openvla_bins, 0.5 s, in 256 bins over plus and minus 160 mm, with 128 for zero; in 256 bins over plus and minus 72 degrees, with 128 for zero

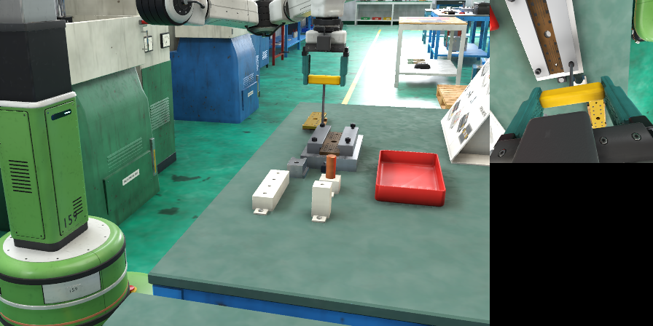R 202 -211 1346, 1 95 31, -96 -8 27, 83. Base. Camera 398, -1 -95 -31

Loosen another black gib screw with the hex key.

128 128 128 127 30 95 199 128 128 128
